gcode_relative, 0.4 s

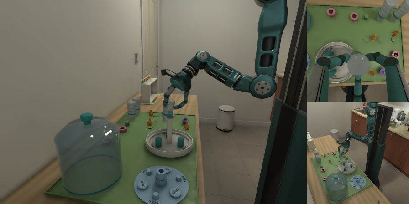R 425 -38 171, 43 -8 -90, -52 -84 -17, 49, tips 0 -32 152, 29 17 152, -29 17 152. Base. Camera 383 749 421, 14 -94 -30, -99 -15 -1

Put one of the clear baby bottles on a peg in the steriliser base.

G91 G1 X-60.9 Y62.2 Z-9.3 A-0.1 B4.7 C0.3 S34.4
